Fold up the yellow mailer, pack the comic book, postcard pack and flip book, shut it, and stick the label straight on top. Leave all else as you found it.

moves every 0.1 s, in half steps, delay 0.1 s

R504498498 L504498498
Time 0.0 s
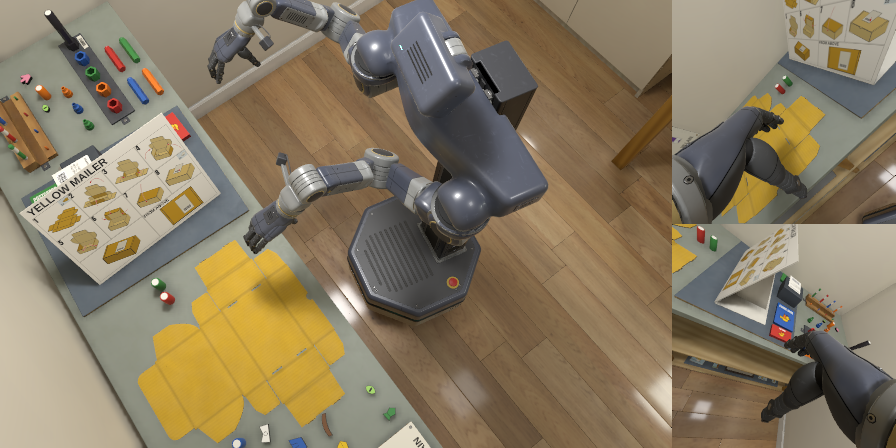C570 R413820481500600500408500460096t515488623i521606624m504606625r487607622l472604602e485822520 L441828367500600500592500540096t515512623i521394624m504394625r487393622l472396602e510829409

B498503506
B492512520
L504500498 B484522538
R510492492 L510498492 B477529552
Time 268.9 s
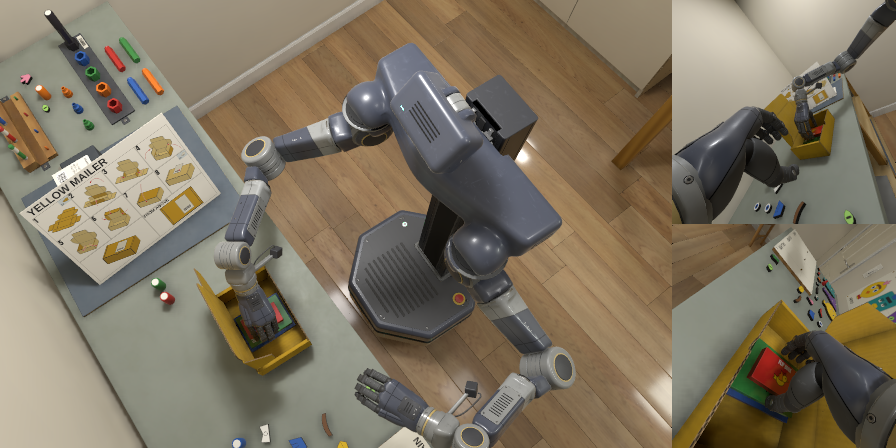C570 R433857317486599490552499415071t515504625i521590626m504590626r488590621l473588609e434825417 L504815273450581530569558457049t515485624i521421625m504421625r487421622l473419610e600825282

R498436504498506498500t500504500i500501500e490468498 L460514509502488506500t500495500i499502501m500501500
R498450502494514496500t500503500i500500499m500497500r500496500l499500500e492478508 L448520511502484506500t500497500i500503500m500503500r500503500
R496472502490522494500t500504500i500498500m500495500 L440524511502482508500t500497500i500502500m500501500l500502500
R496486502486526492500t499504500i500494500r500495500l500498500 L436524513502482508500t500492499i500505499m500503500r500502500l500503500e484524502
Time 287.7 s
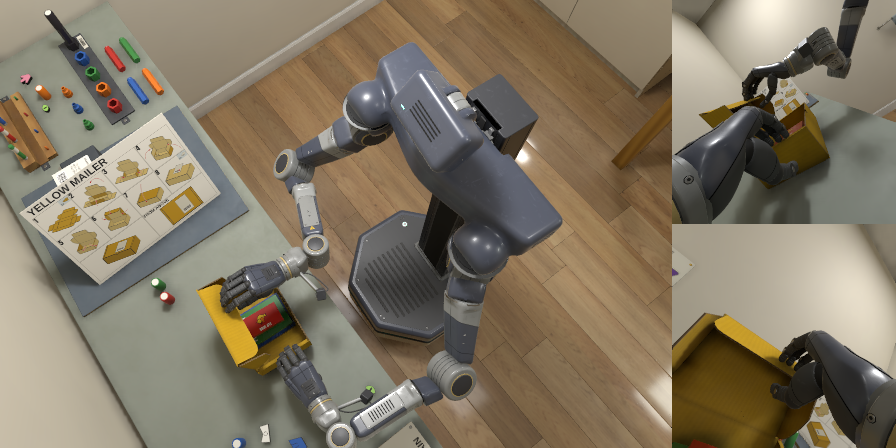C570 R421827319424546453461411476040t515521624i521575625m504577626r487572621l473573610e450852422 L457855291463576554542566437040t515481624i521426626m504425625r487425621l473423610e550845280

R516478510506500492500t500499500i501498500m500497499
R520460514510502486500t500495500i501501501m500500499r500506500l500506500e482478476 Lm500508499
R516448512512502480500l500504500e473464460 Li500500499
R508444506516500474500t500494500i500504500m500504500r500505500l500505500
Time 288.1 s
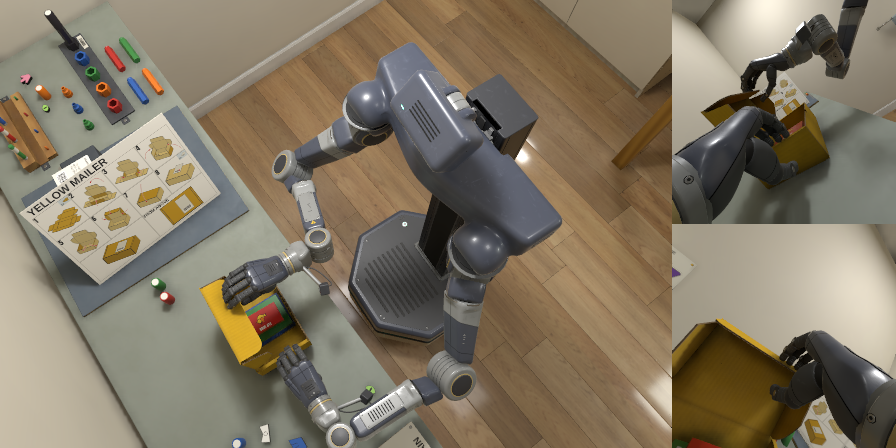C570 R424822321427551455456414473041t515520624i521576625m504576624r487575621l472577610e449850419 L457855291463576554541566437040t515481624i522426626m504425625r487425621l473423610e550845280

R502446500520498472500i500503500m500503501
R498448492520496474500t500496500i500503500m500504501r500504500l500504500
R494446480520494474500t500496500i500503500m500503501r500504500l500503500
R490442470520490474500t500496500i500503500m500503500r500504500l500504500
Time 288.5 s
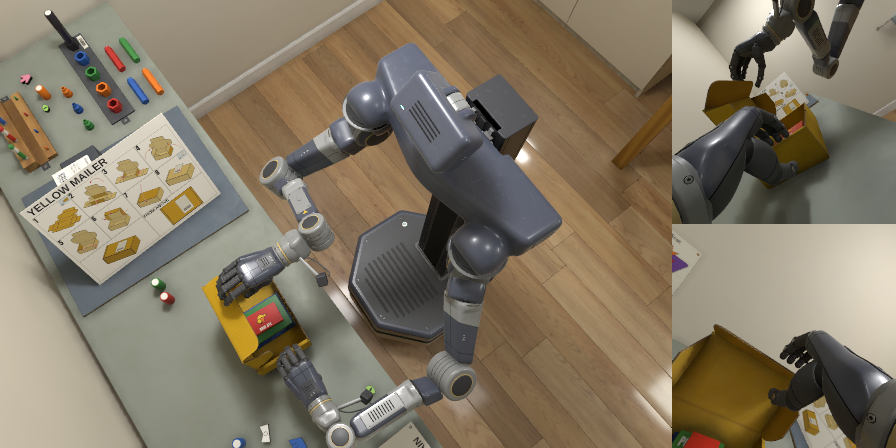C570 R425811321440570462441429462051t515514624i521580626m504580625r487580621l472582610e443839408 L457855291463576554541566437040t515481624i521425625m504425625r487425621l473423610e550845280

R485442464518486474500t500496500i500504500m500504500r500503500l500503500 Li499501500
R483446462516486476500t500497500r500503500l500503500e489424456 Lm500509499
R488458470512488482500i500503500
R492474482508492488500
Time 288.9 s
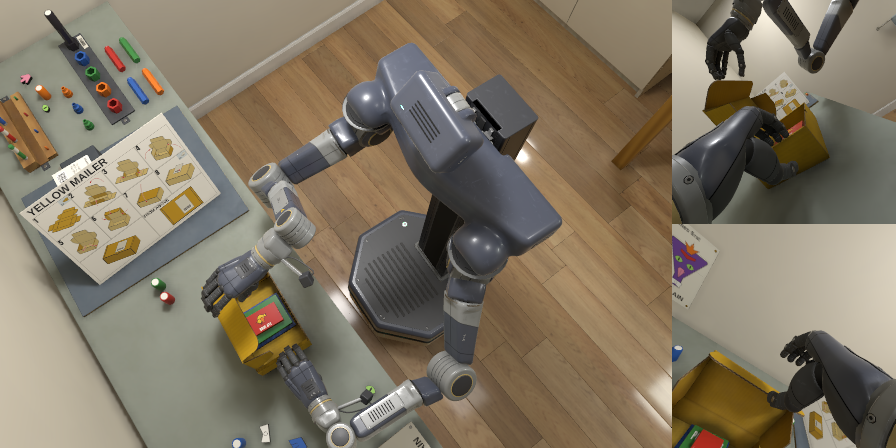C570 R423799313458585468433448448059t515510624i521584626m504584625r487584621l472587610e440823396 L457855291463576554541566437040t515481624i521426625m504425625r487425621l473423610e550845280

R496490494t500499500i500501500
hold
R500500502
hold
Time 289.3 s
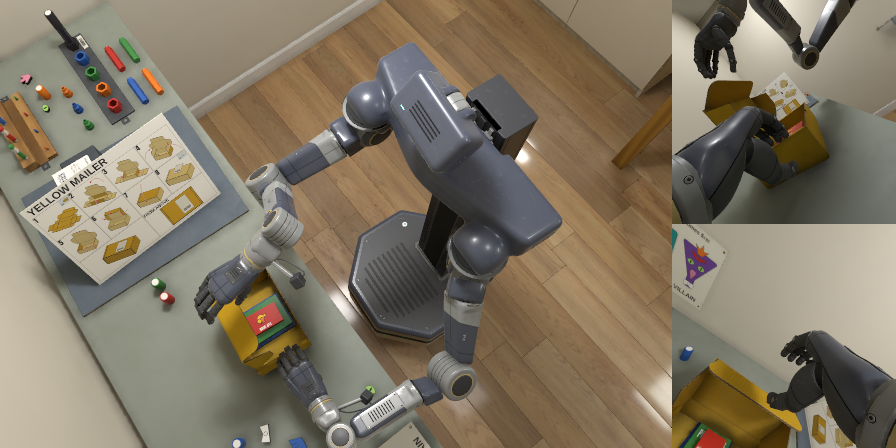C570 R422796311464589470432453444061t515509624i521585626m504585625r487586621l472588610e439818393 L457855291463575554541566437040t515481624i521426625m504425625r487425621l473423610e550845280

R498500500 Li501501500
R494508494502498498500 Lm501509498
R490518488504496496500
R488530486506496492500
R492540488508496490500
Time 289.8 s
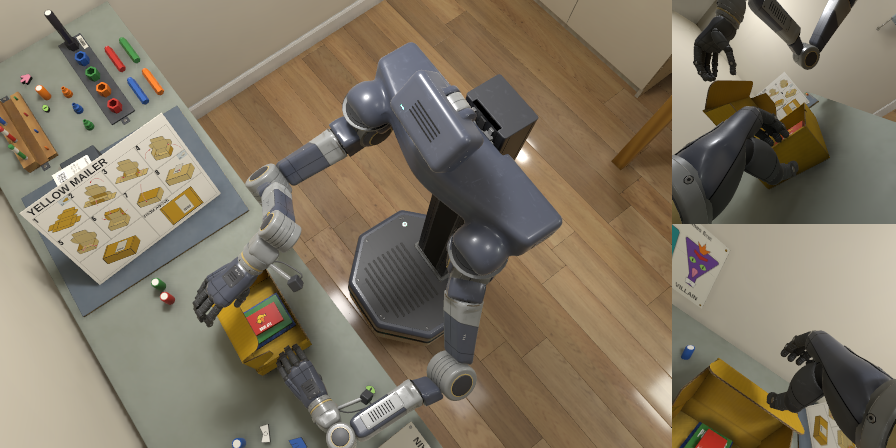C570 R421798309466589471432455442062t515508624i521585626m504585625r487586621l472588610e440819393 L457855291463575554541566437040t515481624i521426625m504425625r487425621l473423610e550845280

R502542498510496490500 Li500500501
R512540508508498490500t500501500r500499500l500499500
R524534516506500492500i500499500l500501499
R532534522506502494500t500503500i500497500m500497500r500497500l500497500 Li499501500
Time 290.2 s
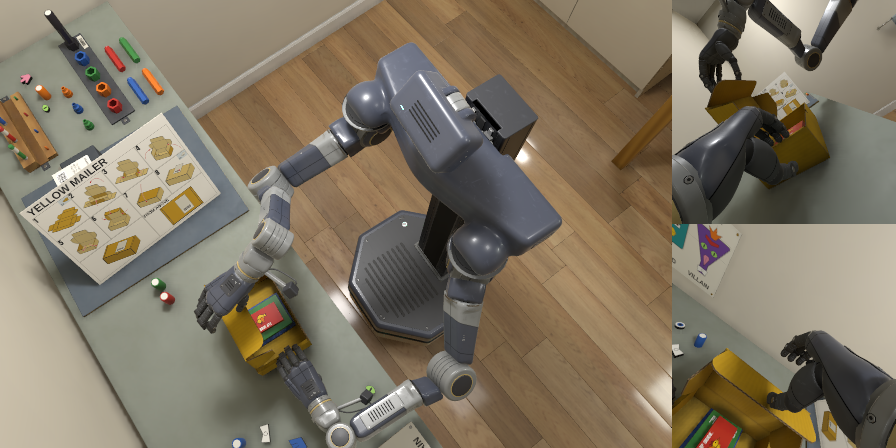C570 R421807308474593476430464438061t515509624i521585626m504585625r487586621l472587610e441822393 L457855291463575554541566437040t515481624i522426626m505426625r487425621l473423610e550845280

R526540518t501505500i500498500m500499500 Lm500509499
R516548512t501512499i500494500m500497500r500495500l500494500e502534520
R514548512t502518498i500491499m500495499 Lm500509498
R516542514t502517497i500490499m500493499r500494500l500495500 Li500500499
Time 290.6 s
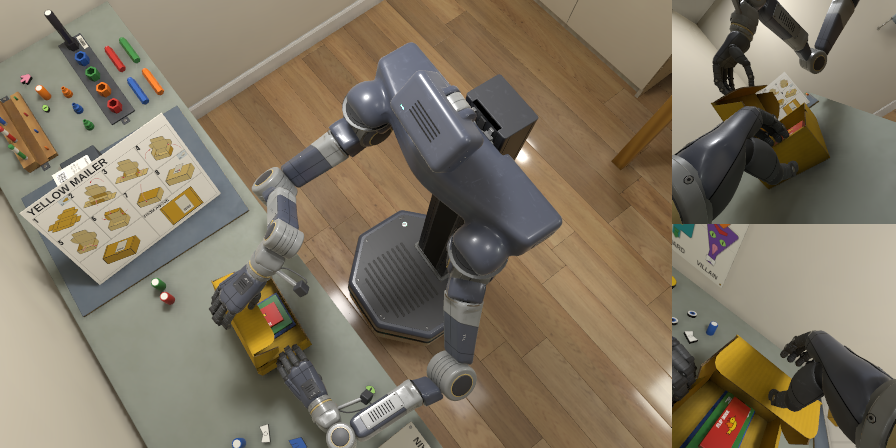C570 R427815312476595478429468438053t515515624i521583626m504583625r487582621l473584610e442828396 L457855291463575554541566437040t515481624i521426626m504425626r487425621l473423610e550845280

R522536516502498498500t502515497i500490498m500492499r500494500l500494500 Lm500509498
R526534518504498496500t501510498i500491499
R528532520502500498500t501511498i500488499m500494500r500494500l500494500 Lm500509498
R528534522498500504500t501511498i499488499m500494500r500495500l500495500
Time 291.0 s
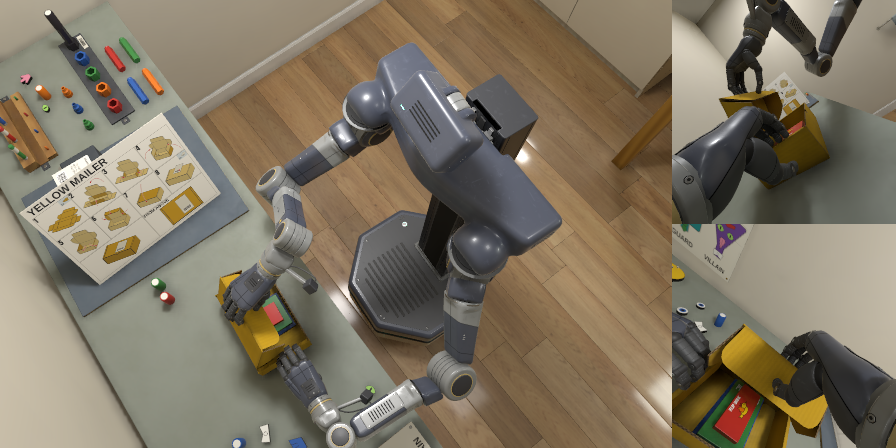C570 R432823315477595479429469437030t516530622i521576624m504575624r487576621l473577609e443834399 L457855291463576554541566437040t515481624i521426625m504426625r487426621l473423610e550845280

R528538522488500514500r500495500
R526542524480502522500t499504499i500493499m500497500r500495500l500496500
R524548524476502526500t499498501i500498500m500500501l500497500e531570566
R524552522476500526500t499497501i500499501e541570573
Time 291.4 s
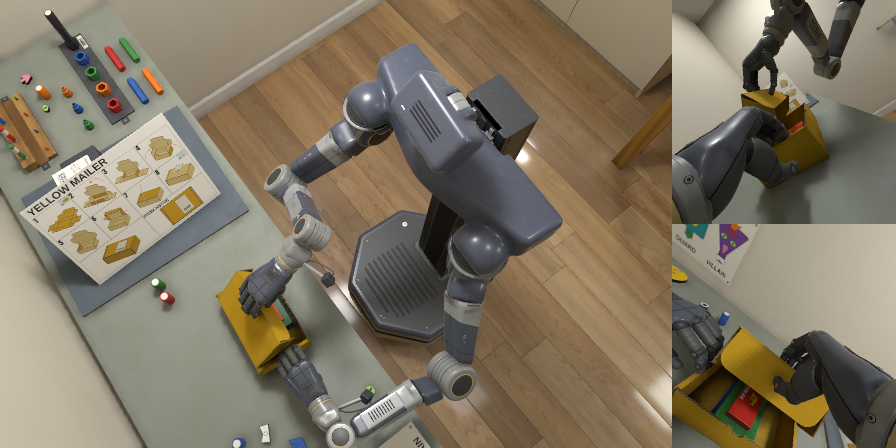C570 R438830319468590471432457440022t517533622i521570624m504570624r487570621l473572609e447844406 L457855291463576554541566437040t515481624i521426625m504425625r487426621l473423610e550845280

R520552520478500526500t498497501i500500501e551568575
R516550516478500524500t499498500e557562571
R514546512484500518500t500501500i500499499
R512542510490500510500t501501500i500499499r500501500l500501500
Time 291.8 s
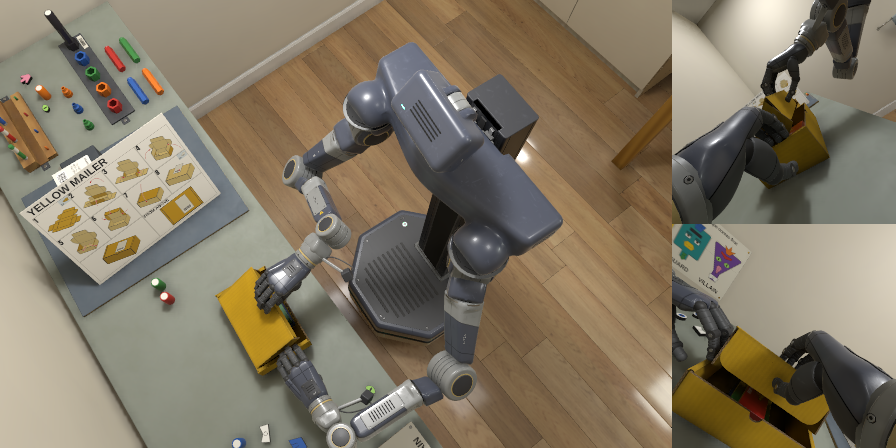C570 R442839322451576456443435450026t516530623i521572626m504571625r487568621l473570609e457858421 L457855291463575554541566437040t515481624i521425625m504425626r487426621l473423610e550845280

R510536510t501500500i500499499m500500499l500502500 L500508504
R510530512504500496500l500501500 L500502504
R506520512514500484500t500498500i500499500m500500499r500501500l500502500 L502488502e504486490
R500508512524500476500t499497500i500502500m500502500r500503500l500504500 L506470494m500510496
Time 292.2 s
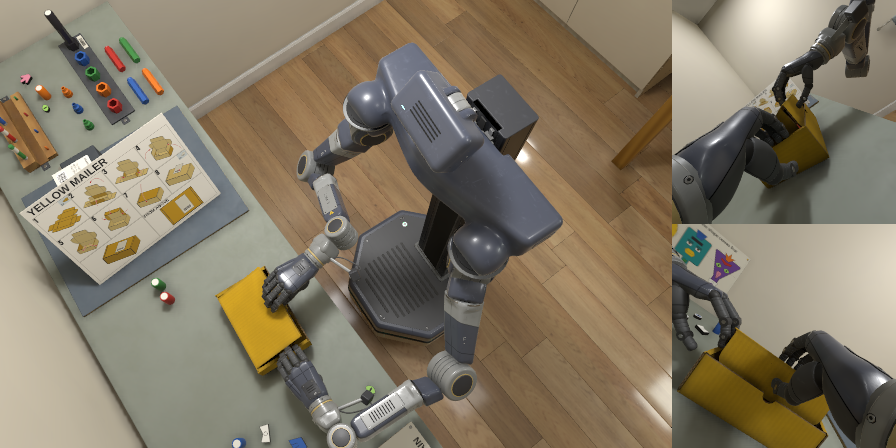C570 R445845324448572453446430453028t517530623i521573625m504573625r487570621l473571609e465864427 L457855291463575554541566437040t515481624i521425625m504425626r487426621l473423610e550845280

R500502512526500472500t499497500i500502500m500503500r500504500l500505500 L514454482m500504498
R504500512526500472500t499496500i500503500m500504500r500504500l500505500 L520444474m500494501
R508506512524500474500t499492501i499504500m500504500r500505500l500506500 L522452474m500492502
R510514510522500478500t499491501i499505500m500504500r500505500l500505500 L518466480m500492502
